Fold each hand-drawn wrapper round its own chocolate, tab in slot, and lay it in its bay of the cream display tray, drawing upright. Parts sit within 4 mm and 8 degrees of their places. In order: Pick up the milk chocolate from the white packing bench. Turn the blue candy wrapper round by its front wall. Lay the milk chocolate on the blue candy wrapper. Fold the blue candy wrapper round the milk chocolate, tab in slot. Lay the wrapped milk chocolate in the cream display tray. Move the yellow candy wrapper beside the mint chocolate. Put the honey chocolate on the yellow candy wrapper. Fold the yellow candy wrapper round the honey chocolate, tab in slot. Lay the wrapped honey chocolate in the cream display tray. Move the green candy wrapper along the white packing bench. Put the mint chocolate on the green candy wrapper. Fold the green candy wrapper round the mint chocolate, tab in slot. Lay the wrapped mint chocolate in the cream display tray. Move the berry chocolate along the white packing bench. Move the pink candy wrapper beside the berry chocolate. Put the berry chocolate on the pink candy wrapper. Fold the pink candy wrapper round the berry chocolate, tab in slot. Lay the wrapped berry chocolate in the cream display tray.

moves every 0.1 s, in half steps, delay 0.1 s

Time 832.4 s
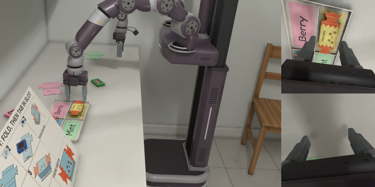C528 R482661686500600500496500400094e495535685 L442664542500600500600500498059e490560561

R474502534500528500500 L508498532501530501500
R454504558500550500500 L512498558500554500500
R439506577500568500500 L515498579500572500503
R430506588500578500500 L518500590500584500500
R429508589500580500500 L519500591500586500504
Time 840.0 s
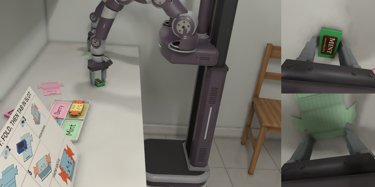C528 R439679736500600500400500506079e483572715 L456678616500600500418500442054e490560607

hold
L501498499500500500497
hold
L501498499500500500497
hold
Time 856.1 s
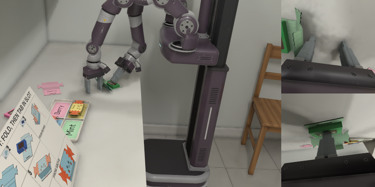C528 R476673613446569453566500425000e502565635 L455678595500600500424500435060e488560592

L528500523
L515494514
L510492507
L504488504
L504488504
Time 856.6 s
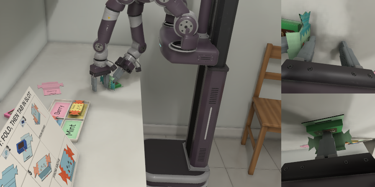C528 R476673613446569453566500425000e502565635 L461677600500600500424500435060e490557596

L507490507
L510492509
L513494512
L515498514
L512500511
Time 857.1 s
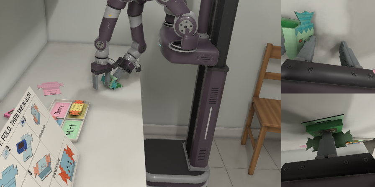C528 R476673613446569453566500425000e502565635 L463675601499600500424500435058e492555597

L509498505
L495492493
L481480482
L475460477
L477446481
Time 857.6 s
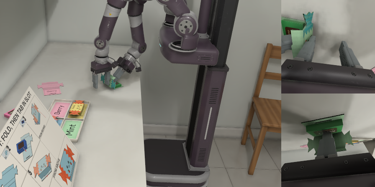C528 R476673613446569453566500425000e502565635 L461673600500600500424500435060e492554596

L487446491
L499458499
L501476501
hold
L500498500
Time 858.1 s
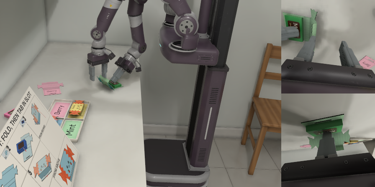C528 R476673613446569453566500425000e502565636 L459662598500600500424500435060e495546594

hold
L499500499
R510514512 L484500488
R516514518 L469506477500502500500
R515514514 L461532469
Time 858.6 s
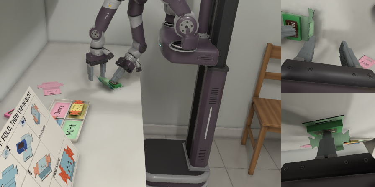C528 R477673614446569453566500425000e502565636 L456662596500600500424500435060e494546593

L463560472
L485574486
L507570507
L525544520
L532518527
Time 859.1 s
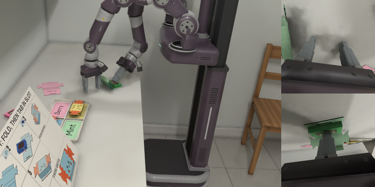C528 R478673615446569453566500425000e502565636 L451676592501600501424501435060e488560591

L540502534
L544500538
R503514506 L538498532
L528498523
L518496513
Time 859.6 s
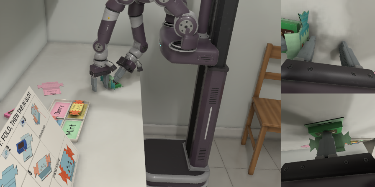C528 R478673615446569453566500425000e502565636 L461678601499600500424500435059e490558596

L509492508
L504488504
L504488504
L506490505
L509492508
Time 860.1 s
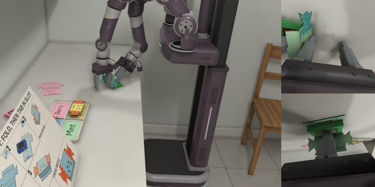C528 R478673615446569453566500425000e502565636 L464676602500600500424500435059e491556598

L513494512
L515498514
L513500512
L507502507
L493496493
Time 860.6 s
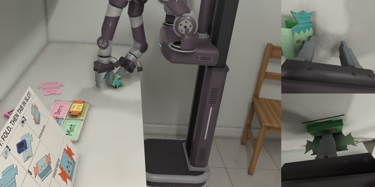C528 R478673615446569453566500425000e502565636 L465674604500600500424500436059e493554599

L478484480
L472462477
L477446481
L490448491
L496456499
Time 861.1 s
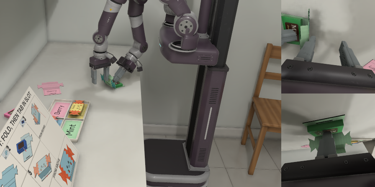C528 R478673615446569453566500425000e502565636 L461668600500600501424500435060e494550596

L500474500
hold
hold
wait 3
L500500503
hold
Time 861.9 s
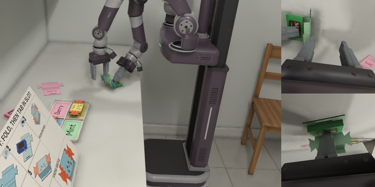C528 R478673615446569453566500425000e502565636 L460662600500600500424500435060e496545595

hold
hold
L516498512
L531498526
R504504504 L540500534
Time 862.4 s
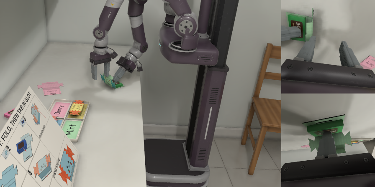C528 R478673615446569453566500425000e502565636 L462662601500600500424500435060e496545596

R506494508 L540502534
R502492524 L539506531
R505490545 L537506528
R507492566 L531510526
R507494575 L528512523
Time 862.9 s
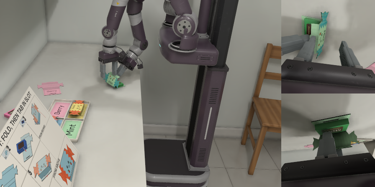C528 R478672620447571453566500425000e500563639 L471663608500600500424500435060e500543602

R506494571 L525518520
R505496559 L522522518
R504498534501500501500 L518526513500502500500
R503500511 L515530511
L510530507500500500500
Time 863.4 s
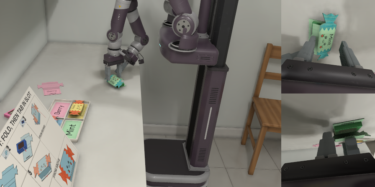C528 R480671636447571453566500425000e493564653 L477669614500600500423500436060e500546606

L507526504
L504516501
hold
hold
hold
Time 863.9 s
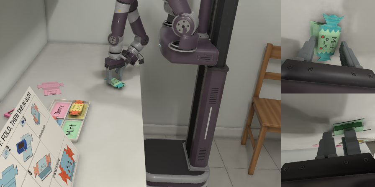C528 R480670635447571454566500425000e493564653 L478673615500600500423500436060e498550608

L503492500
L503482500
R501498501 L500470497
L494466495
L490468491
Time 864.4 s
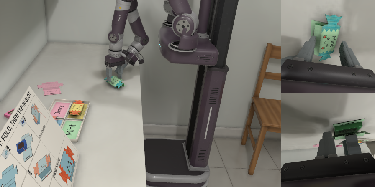C528 R480670635447571454566500425000e493564653 L478669614500600500423500436060e500547607

L485472486
L481476482
L478480480
L474482476
L471486473
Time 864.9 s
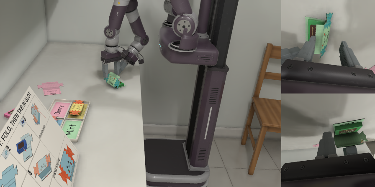C528 R480670635447571454566500425000e493564653 L473663610500600500423500436060e501543603

L466492472
L465496470
L469502472
L476504478
L487502488
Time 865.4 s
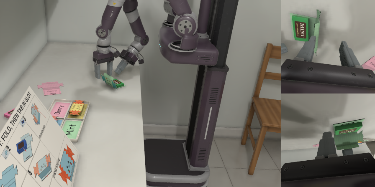C528 R480670635447571454566500425000e493564653 L464662603500600500423501436060e498544598

L496500496
hold
hold
hold
L501488499
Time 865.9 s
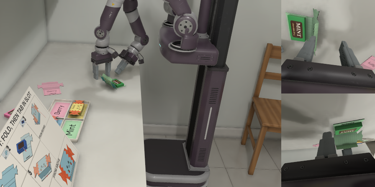C528 R480670635447571454566500425000e493564653 L463662602500600500423500436060e497544597

R501498499 L500480497
R502498489 L493482490
R506498476 L487492485
R508498456 L490498488
R510496442500502500500
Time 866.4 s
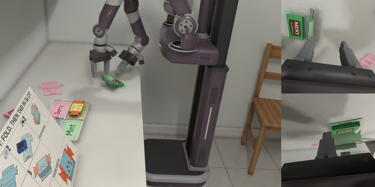C528 R480670632447571454566500425000e494564651 L461659599500600500423500436060e497543595

R512496437
R512498440 L501498501
R507504460
R505512483
R501516496
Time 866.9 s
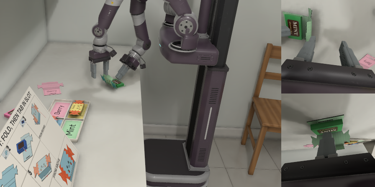C528 R482671619446571455565501424000e504562636 L460659599500600500423500436060e497543595

R503516500
R503512500
R503512503
hold
hold
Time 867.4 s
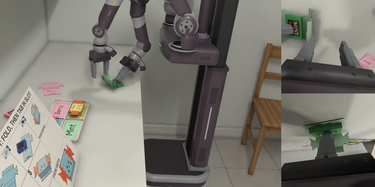C528 R482673618445570454565501424000e504565635 L461659599500600500423500436060e497543595

hold
hold
R504516504 L494512495
L487530491
R504518504 L487550491
L493564493
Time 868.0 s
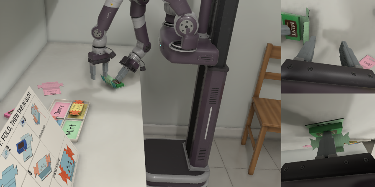C528 R482673618445569453565501424000e503566635 L459662598500600500423500436060e495546594

L500568500
L507562507
L516540515
L525520520
L528506523
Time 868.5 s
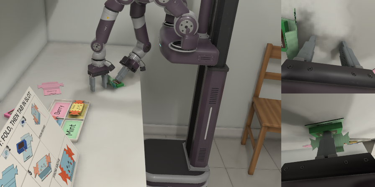C528 R482673618445569453565501424000e504566635 L460678599500600500423500436060e490558595

L526500522
L518498516
L512498511
L509496508
L507492507
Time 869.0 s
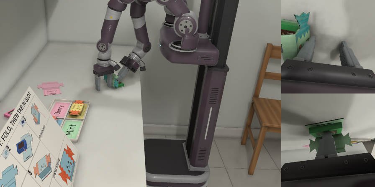C528 R482673618445569453565501424000e504566635 L465678603500600500423500436060e491557599

L506490505
L507490507
L509490508
L510492509
L512492511
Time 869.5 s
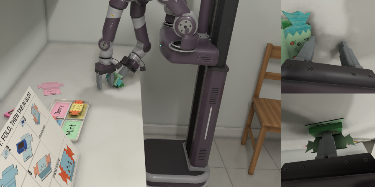C528 R482673618445569453565501424000e504566635 L467677605500600500424500436059e493555600

L513494512
L510496509
hold
hold
hold
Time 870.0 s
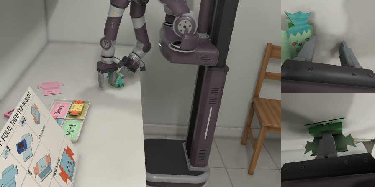C528 R481673618445569453565501424000e504566635 L469676606499600500423499436058e494554602

R506516505 L491486492
R506514505 L478474480
L474454478
L478446482
L487446491
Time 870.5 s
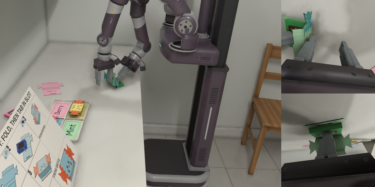C528 R482673618445569453565501424000e504566635 L465671603500600500423500436060e494551598

L496458499
L501476501
L501490501
R502514504
hold
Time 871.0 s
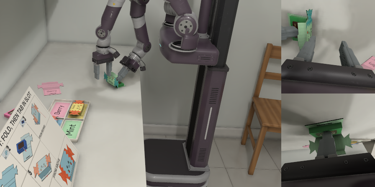C528 R482673618445569453565501424000e504566635 L464662602500600500423500436060e497544597

L501500501
L509500508
R504512504 L518500516
R504502504 L529500524
R503494508 L537502531
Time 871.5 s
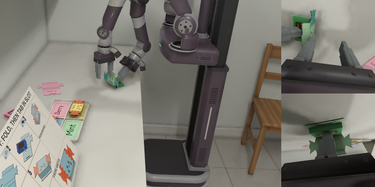C528 R482673618445570454565501424000e504565635 L466662604500600500423500436060e498544598

R502490524 L538504532
R506490544 L535506530
R508492565 L532510527
R507494575 L528512523
R506496573 L525518520
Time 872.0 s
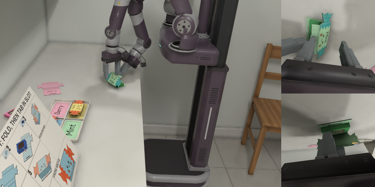C528 R483671628446571454565500424000e500564642 L475664612500600500423500436060e501543604

R505496559e457512561 L522522518e500508508
R504498534 L519526512
L515528511
L512530508
L507526504
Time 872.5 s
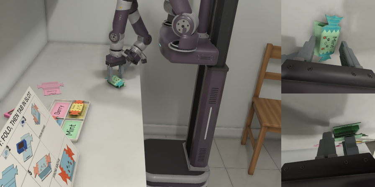C528 R484670638446571454565500424000e492566654 L479670615500600500423500436060e501547608

L504516501
hold
hold
hold
hold
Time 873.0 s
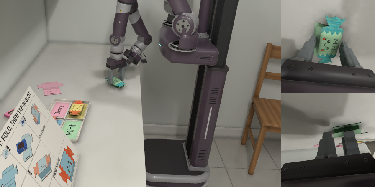C528 R484671638446571454565500424000e492566654 L480674616500600500423500436060e499550609

L503500503
L503500506500502500500
L502504504
R501498501 L501508501
L501508499
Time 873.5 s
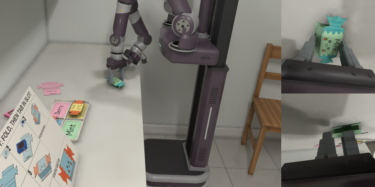C528 R484671638446571454565500424000e492566654 L480674616500600500423500436060e499550609

L501506499
L503506500
hold
hold
hold
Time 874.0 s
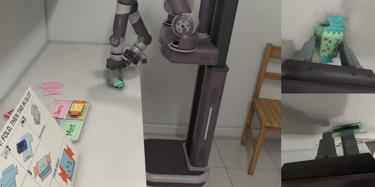C528 R484670638446571454565500424000e492566654 L480675616499600500423500436060e499551609

L504504501500500500497
hold
L504502501501500499497
hold
L503504500500500497497
